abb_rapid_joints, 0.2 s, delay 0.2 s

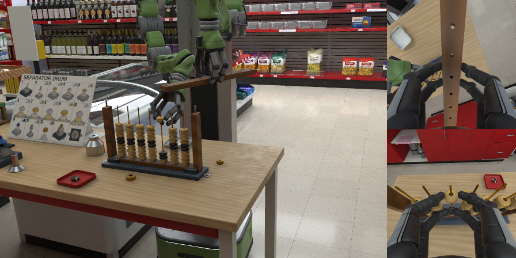R joints -41 4 27 69 121 78 -61, 601 77 980, 77 -6 -64, -8 -100 0, 23, tips 18 -20 147, 18 20 147, -18 10 145, -18 -13 144. L joints 5 15 69 33 112 158 -18, 585 246 1120, 0 0 -100, 56 83 0, 27, tips 19 22 146, 18 -22 146, -18 -22 146, -18 22 146. Torso joints 829. Base. Camera 1823 639 1372, -89 -33 -31, -33 94 -5
T_ROB_R: MoveAbsJ [-41.5,3.9,27.2,69.5,120.9,77.7,-61.2], vmax, fine, tool0;
T_ROB_R: g_MoveTo 23.4;
T_ROB_R: Set_thumb [18.2,-19.6,146.9];
T_ROB_R: Set_index [18.4,19.8,147.1];
T_ROB_R: Set_middle [-18.4,10.5,144.5];
T_ROB_R: Set_ring [-18.4,-12.7,144.5];
T_ROB_L: MoveAbsJ [5.4,15.2,68.5,32.7,111.6,157.5,-18.0], vmax, fine, tool0;
T_ROB_L: g_MoveTo 27.5;
T_ROB_L: Set_thumb [18.9,21.6,146.1];
T_ROB_L: Set_index [18.4,-21.8,146.1];
T_ROB_L: Set_middle [-18.4,-21.9,146.0];
T_ROB_L: Set_ring [-18.4,21.8,145.8];
Set_torso [828.7];
Set_base [0.0,0.0,0.0];

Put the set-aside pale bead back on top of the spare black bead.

T_ROB_R: MoveAbsJ [-42.1,3.7,25.5,68.7,120.6,75.4,-58.0], vmax, fine, tool0;
T_ROB_R: g_MoveTo 8.3;
T_ROB_R: Set_thumb [18.3,-14.4,145.4];
T_ROB_R: Set_index [18.4,11.0,144.4];
T_ROB_R: Set_middle [-18.4,10.9,144.7];
T_ROB_R: Set_ring [-18.4,-12.4,144.4];
T_ROB_L: MoveAbsJ [5.4,15.1,68.7,32.6,111.5,157.6,-18.0], vmax, fine, tool0;
T_ROB_L: g_MoveTo 12.6;
T_ROB_L: Set_thumb [19.2,-1.3,136.1];
T_ROB_L: Set_index [17.4,11.2,130.1];
T_ROB_L: Set_middle [-19.4,9.2,132.0];
T_ROB_L: Set_ring [-19.4,-9.2,131.8];
Set_base [0.1,0.0,0.0];
